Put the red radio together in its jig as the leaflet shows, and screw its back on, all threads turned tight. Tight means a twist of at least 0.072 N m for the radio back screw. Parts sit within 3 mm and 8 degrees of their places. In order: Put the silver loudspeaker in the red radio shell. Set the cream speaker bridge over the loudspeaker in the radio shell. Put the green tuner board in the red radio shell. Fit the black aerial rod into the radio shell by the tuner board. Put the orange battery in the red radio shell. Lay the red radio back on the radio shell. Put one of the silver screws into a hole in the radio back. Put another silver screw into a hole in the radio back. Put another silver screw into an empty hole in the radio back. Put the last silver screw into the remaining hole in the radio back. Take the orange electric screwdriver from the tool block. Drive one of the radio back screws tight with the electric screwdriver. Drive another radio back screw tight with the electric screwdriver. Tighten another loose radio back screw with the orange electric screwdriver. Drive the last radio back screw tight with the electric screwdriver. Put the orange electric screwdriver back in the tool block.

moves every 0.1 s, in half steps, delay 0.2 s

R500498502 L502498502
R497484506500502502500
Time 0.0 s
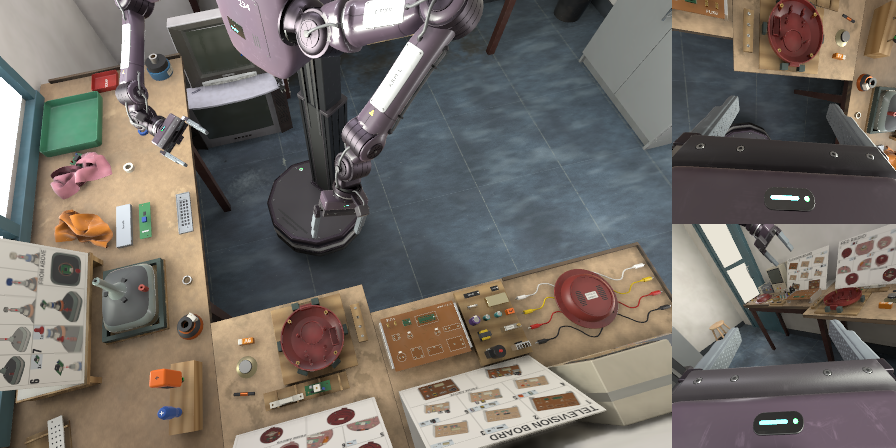C565 R381737433585507447447527419110e338683535 L490728356479590462407470479110e547613418

R492464511499508504500
R481462523501516506500 L499498504
R469474535502524511500
R462486542504530513500
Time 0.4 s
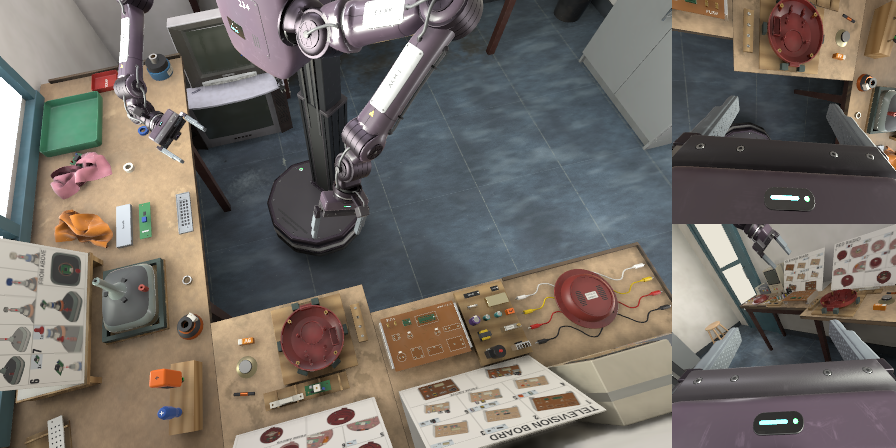C565 R379733434582509444443526422110e338681539 L490728356479590462407470479110e547613418

R459490543504534513500
R457492543504534513500
R457490543503532515500
R458490541501532514500
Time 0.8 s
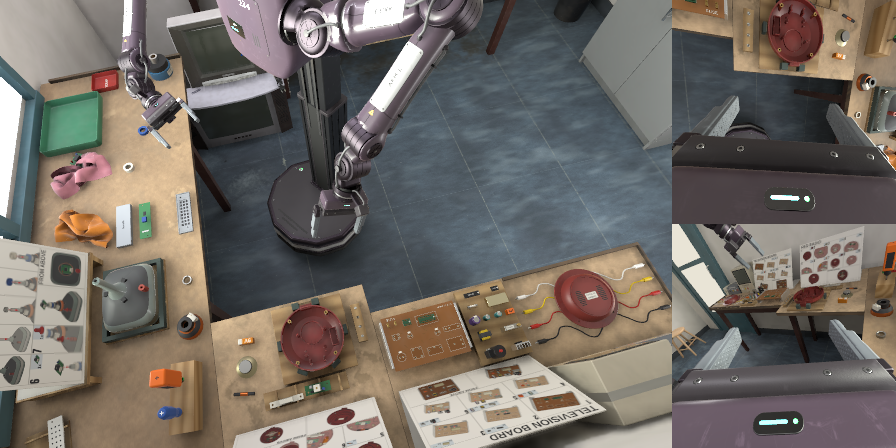C565 R371730443565518427425522438110e340671556 L490728356479590462407470479110e547613418

R459490543502532513500
R459490545504532513500
R457490545503532515500
R457490545504532513500
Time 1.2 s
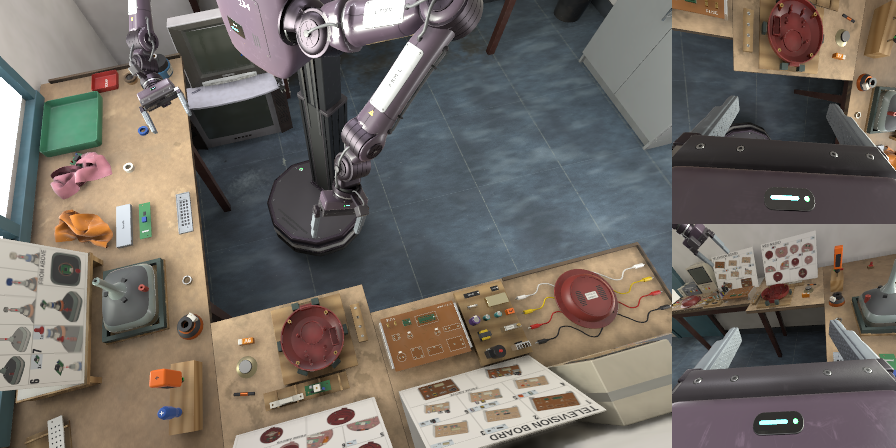C565 R361728452543526414410514459110e344657567 L490728356479590462407470479110e547613418

R457488547504534511500
R454488550506534511500
R452488552506534509500
R451488556507534505500
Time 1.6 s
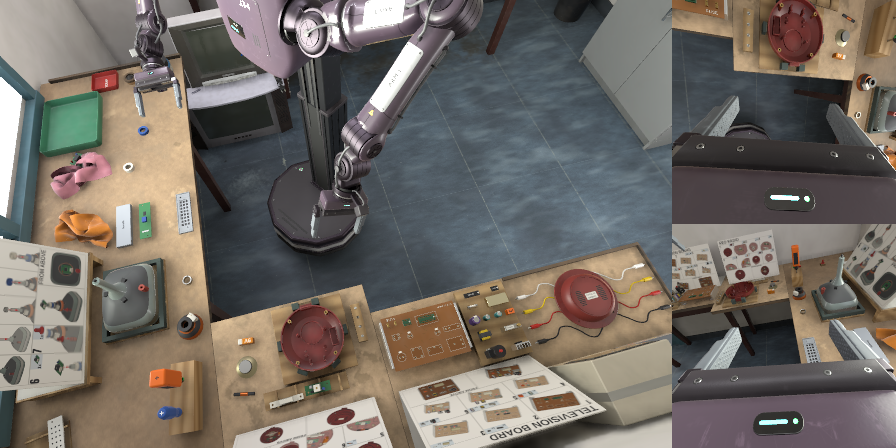C565 R351725462517532407402506484110e347642572 L490728356479590462407470479110e547613418

R450486558509534504500
R450486560510532500500
R450488562511532498500e527452507
R449488564513534498500
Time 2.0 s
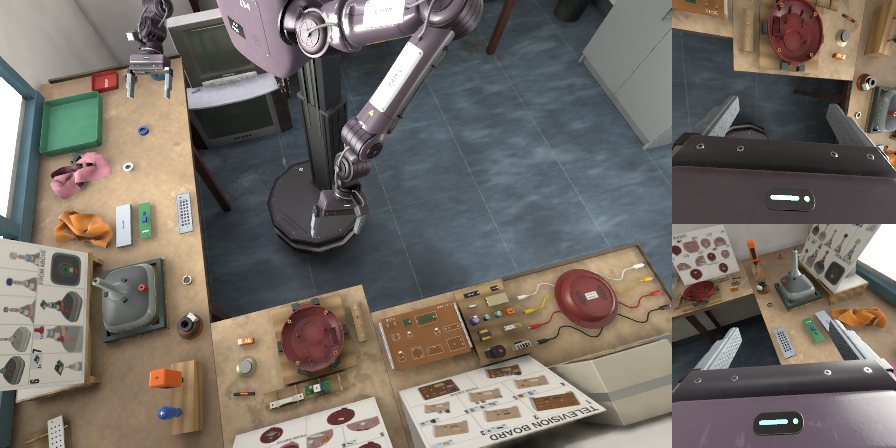C565 R340723474492539408400502509110e351630573 L490728356479590462407470479110e547613418

R447486563513534498500
R449488564513534496500
R449488564513532496500
R451488564511532496500
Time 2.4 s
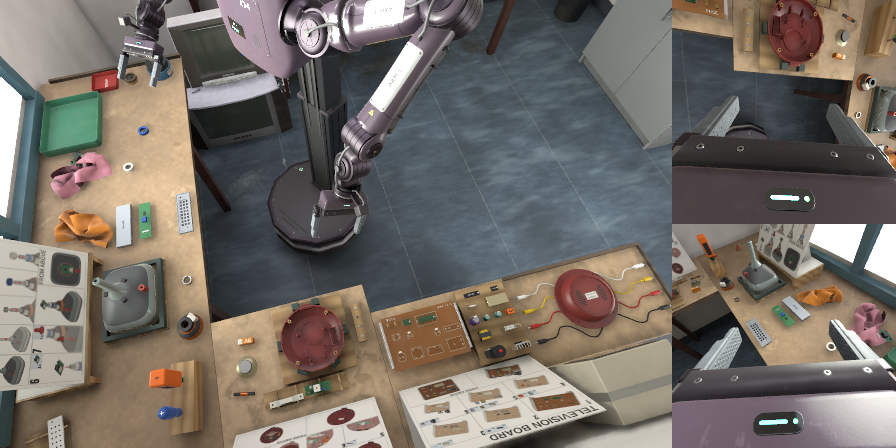C565 R329720488471548417406502534110e358619574 L490728356479590462407470479110e547613418

R451488564511532496500
R462502552511526498500
R478526530506516499500
R491530515
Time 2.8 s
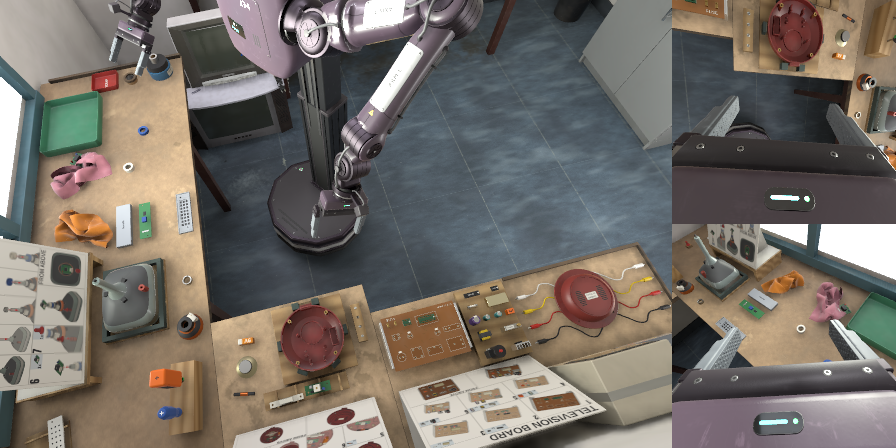C565 R318718501454556431417501556110e364610573 L490728356479590462407470479110e547613418

R497516506500502500500
hold
hold
hold
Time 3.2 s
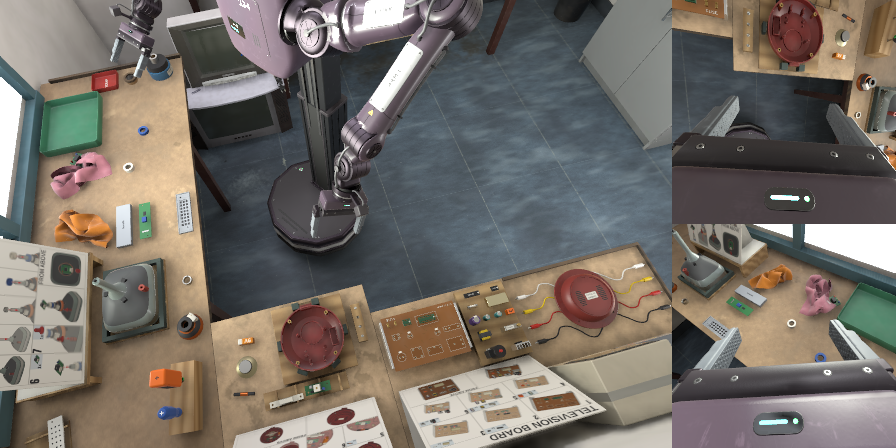C565 R315723504451557434420500560110e362613574 L490728356479590462407470479110e547613417

hold
R502498502
R502496502
hold
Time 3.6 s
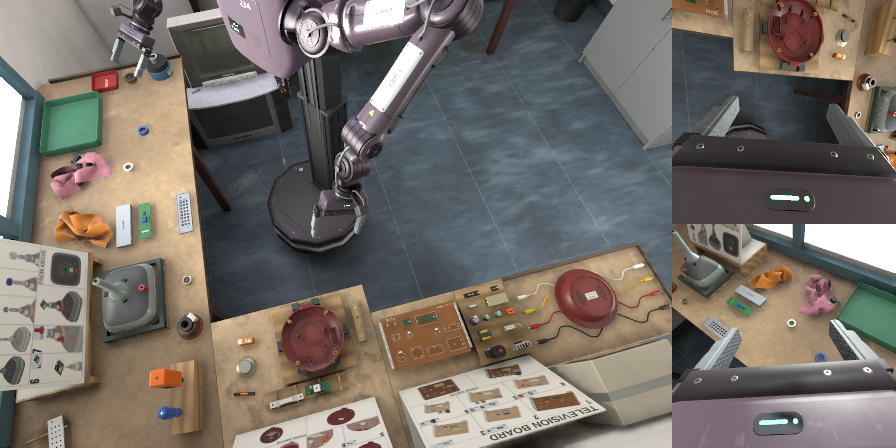C565 R316722504451557435420500560110e362613574 L490728356479590462407470479110e547613418

hold
R502500502
B502501501
B509505504
B518510507
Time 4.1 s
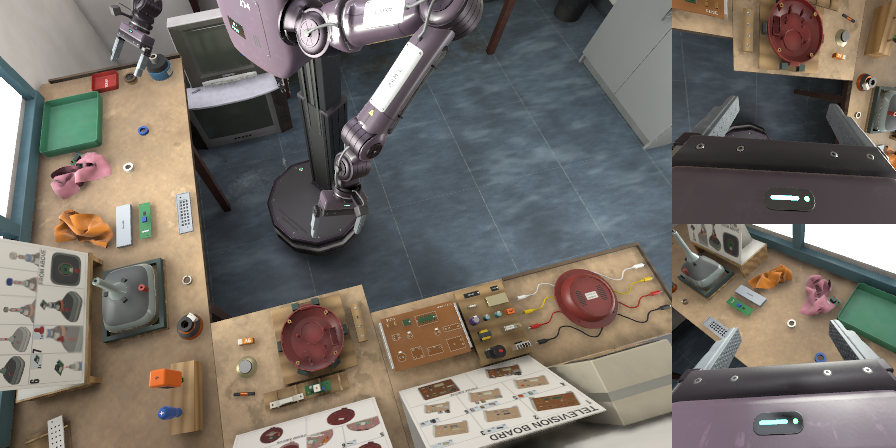C565 R316722504451557434420500560110e362612574 L490728356479590462407470479110e547613418

B527515511
B535520514
B542524517
B547527519
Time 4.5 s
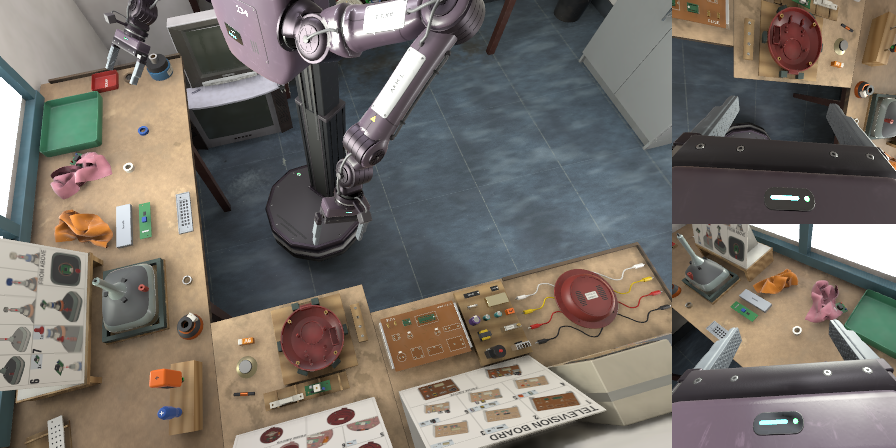C565 R313722492452557433419500558110e359612564 L492727348480590461408469477110e547613412

B551529521
B553530521
B553531522
B553531522
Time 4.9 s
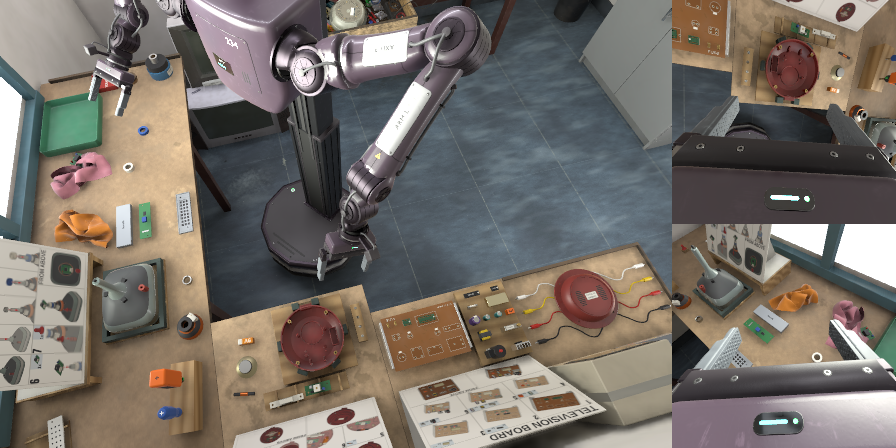C565 R309722458456557430415500553110e350612535 L495728325483590460409470471110e547613394

B551529521
B548527520
B543525518
B538521515
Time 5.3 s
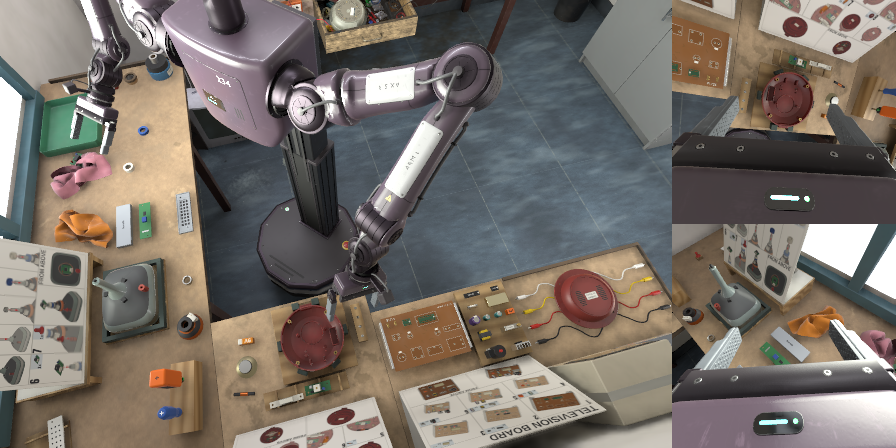C565 R306722422461557428412500547110e343612502 L501728302485590459411470465110e548613374

B530517512
B522512509
B513507506
hold
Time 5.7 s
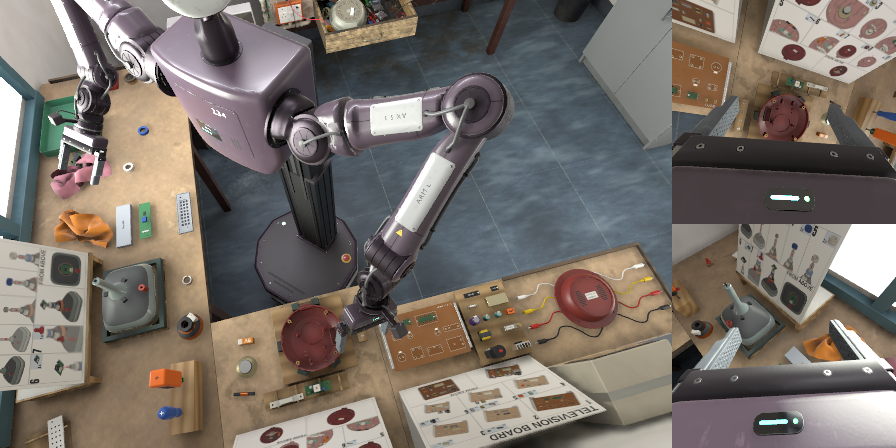C565 R306722398464557426410500543110e339612477 L507729286487590459413470461110e550613360

hold
hold
hold
hold
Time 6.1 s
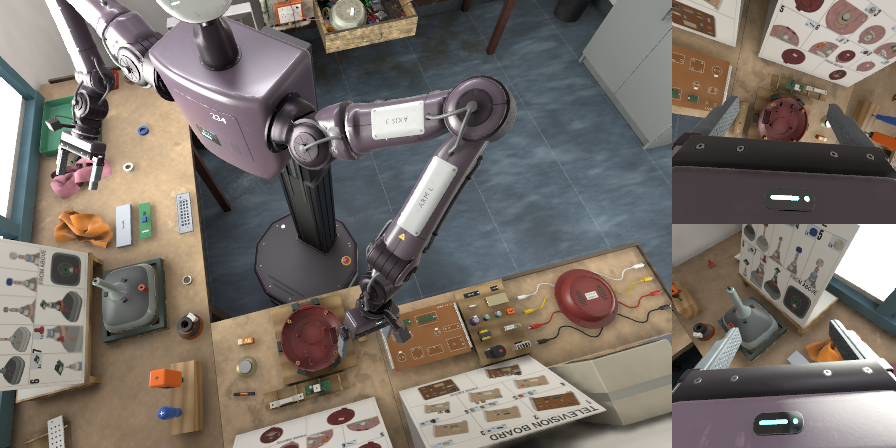C565 R306722396465557426410500543110e338612472 L507728285487590458413469461110e550613357

hold
hold
hold
hold
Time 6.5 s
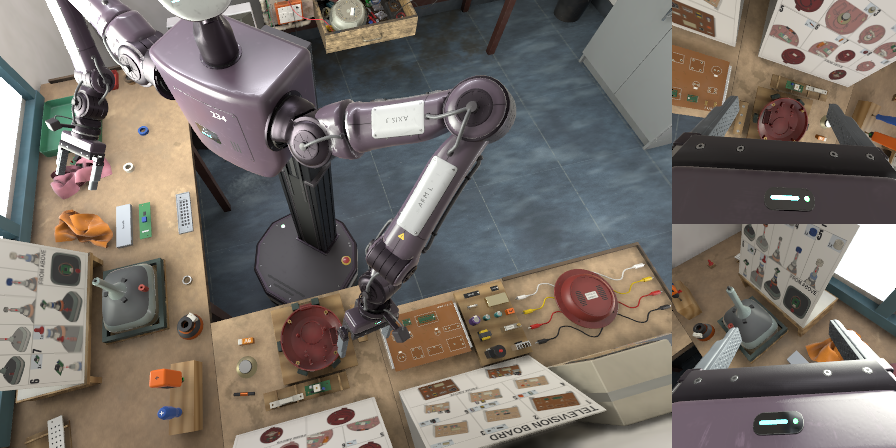C565 R306722395465557426410500543110e338612473 L507728285487590459413470461110e550614357

hold
L500500502
R500510500e500512500 L500510500e500512498
R500528500e500530500 L502528500e500528500
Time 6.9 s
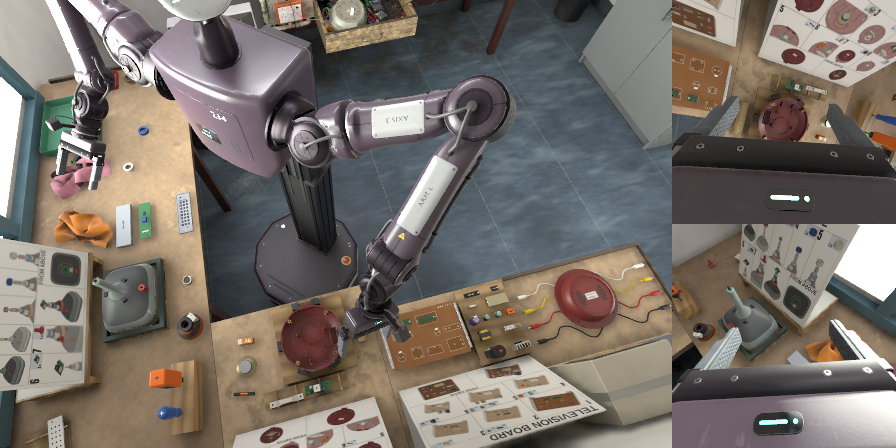C565 R306722395465557426410500543110e338612472 L507728285487590459413470461110e550613357

R502542500e498542500 L502542502e500542500
R502546502e496548499 L502548502e501546496
R502548502e496548501 L502548502e501546494
R502542502e498544500 L502542502e500542498
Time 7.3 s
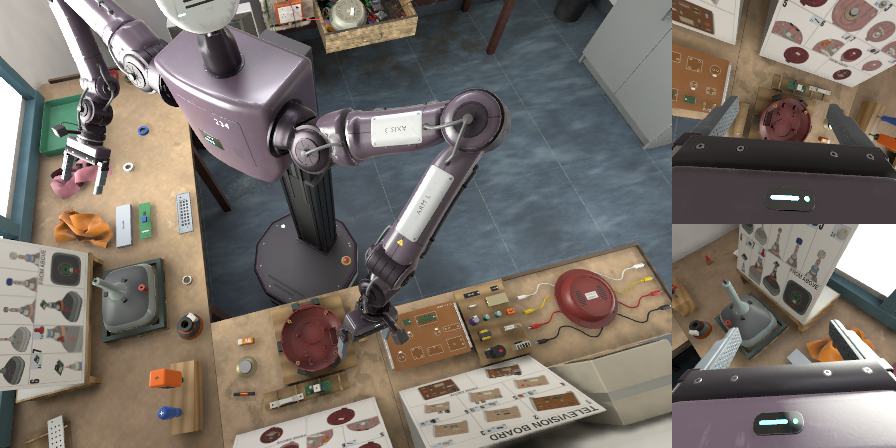C565 R306729395465557426410500543110e337618472 L507735285487590459413470461110e550619356

R502528502e506530499 L500528502e499536506
R502512502e508514500 L500510502e499518508
L502500502
R500498502
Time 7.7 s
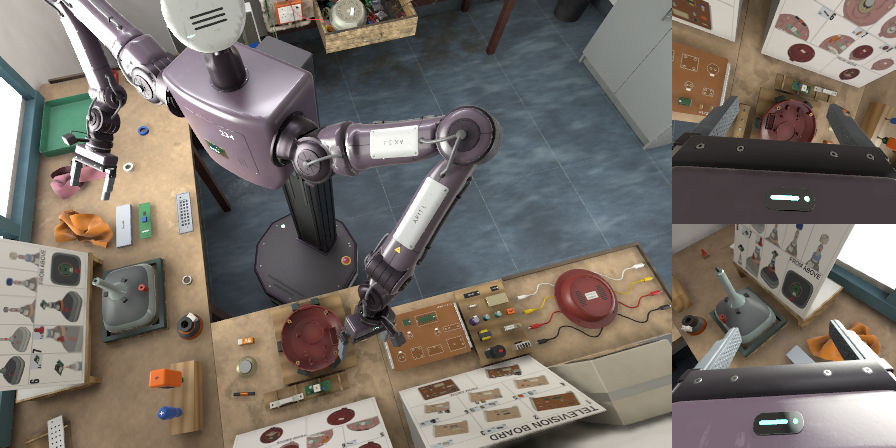C565 R306737395465557426410500543110e337627472 L507744285487590459413470461110e550628356

hold
hold
L486488499498502498460
L468482498494506497460
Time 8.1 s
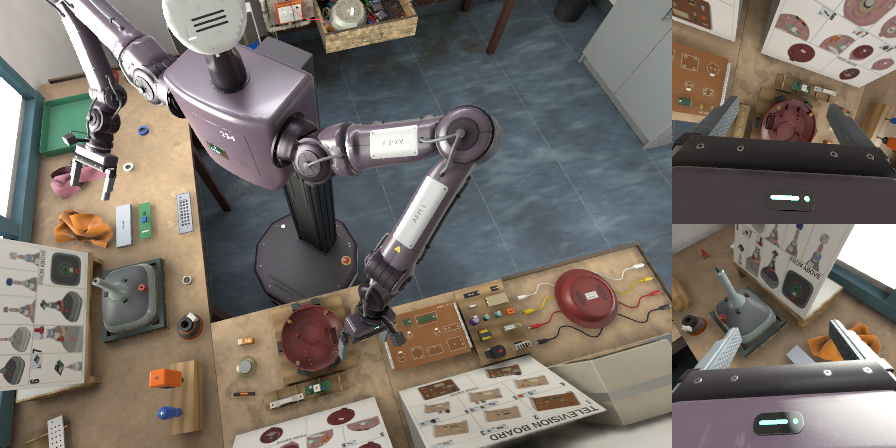C565 R306737395465557426410500543110e338627472 L507743285487590459413470461110e550629357

L443504498491512494460
L423534496487516492500
L414550494488516490500
L414552492487516492460
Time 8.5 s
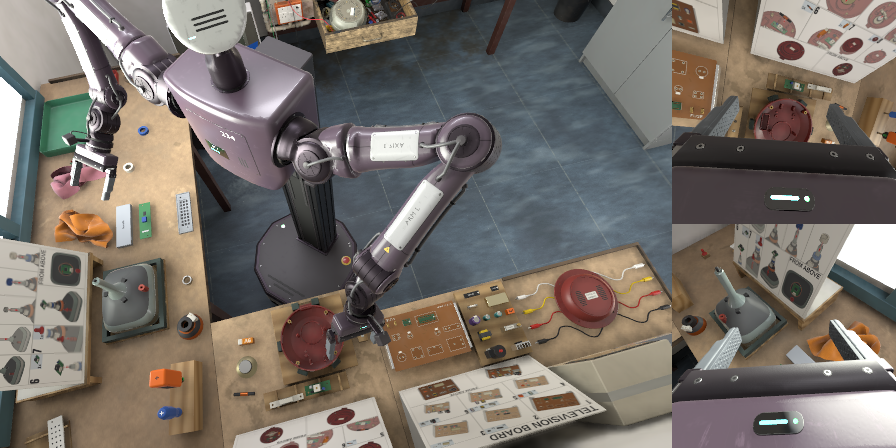C565 R306737395465557426410500543110e338627472 L498743284488588455410471468108e550631354

L416552492485516491464
L416550494485518491500
L413550496486518489500
L412550494485516491500
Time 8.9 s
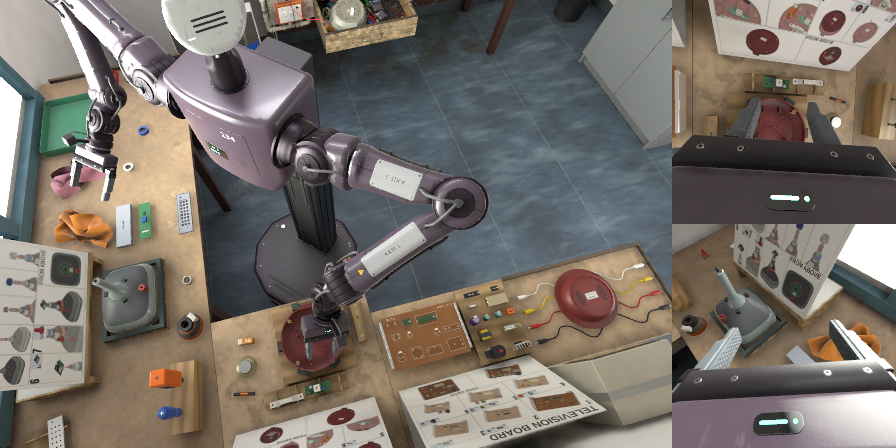C565 R306737395465557426410500543110e338627472 L478755282488585448405475482051e551651338

L412550494487516492500
L414550494487518492500
L414550494485518491500
L414550494485516491500e441582477
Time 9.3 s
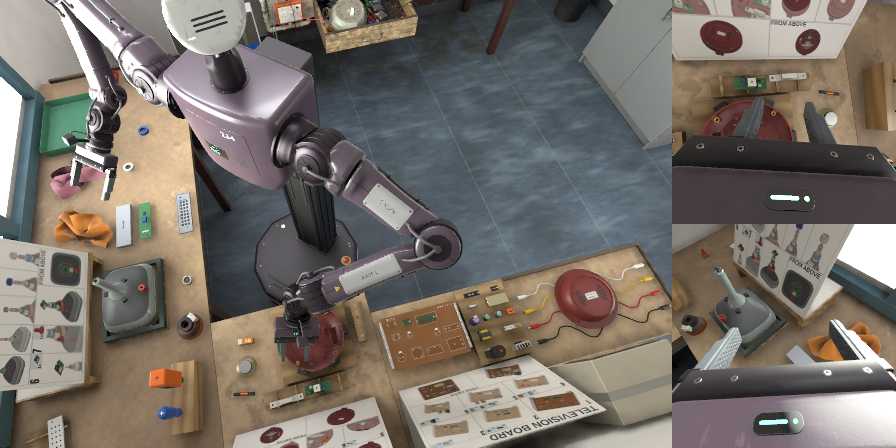C565 R306737395465557426410500543110e338627472 L459767280487580442402482497050e544677328

L414548494485516491500
L414548494485518491500
L414550494485518491500
L414550492485518491500
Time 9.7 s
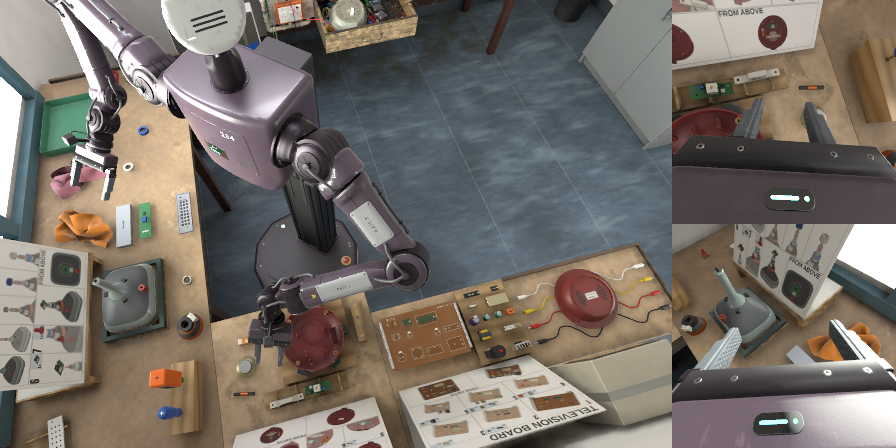C565 R306737395465557426410500543110e338627472 L440778279485575435401490511050e531696323

L418552493487516492500
L430554495489514494500
L460554499493510497500
L488548500
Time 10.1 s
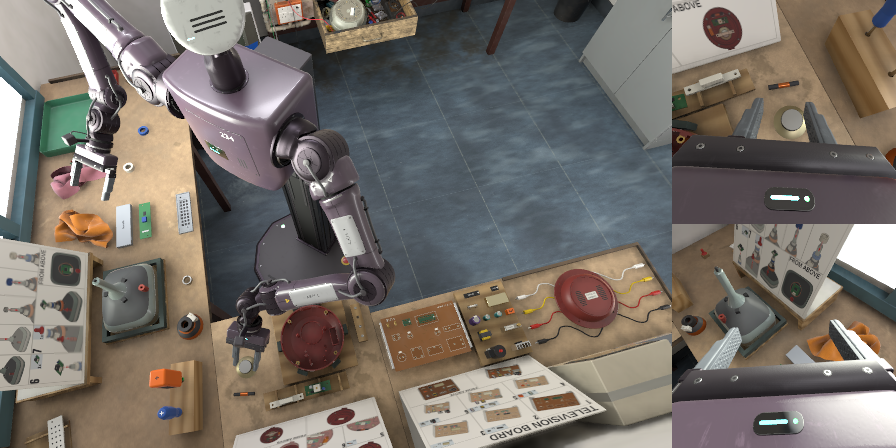C565 R306737395465557426410500543110e338627472 L421790277482570430403499524050e512707318

L502528500
hold
hold
hold
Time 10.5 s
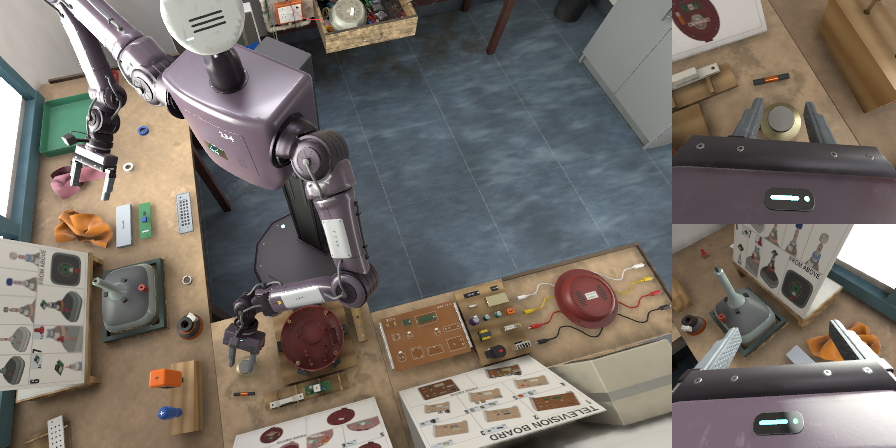C565 R306737395465557426410500543110e338627472 L417798277480568429404500527050e503711318

hold
hold
L504500501
L506500501
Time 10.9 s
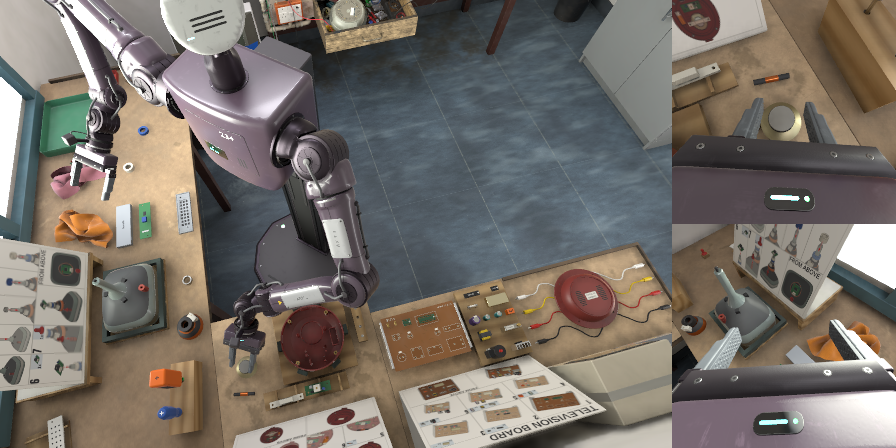C565 R306737395465557426410500543110e338627472 L417798277480568430404500527050e503711318

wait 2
L502498500
hold
L502506500
L502522500
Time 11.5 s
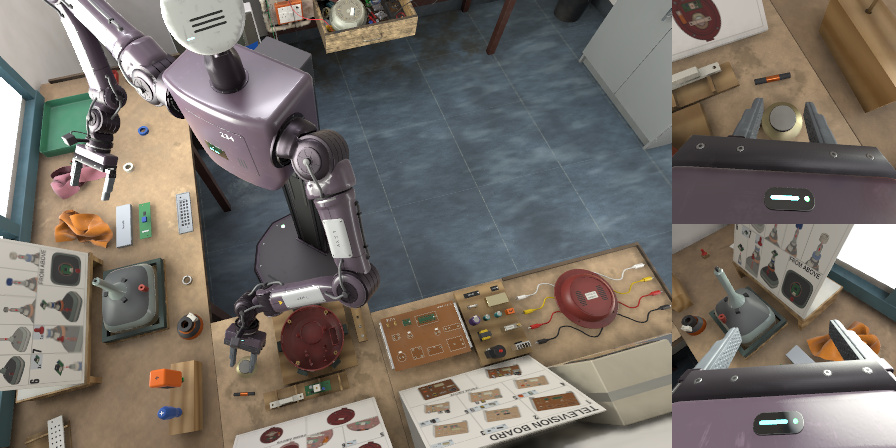C565 R306737395465557426410500543110e338627472 L418798277480568430404500527050e503711318

L502534500
L500534500
L502524502
L502510502
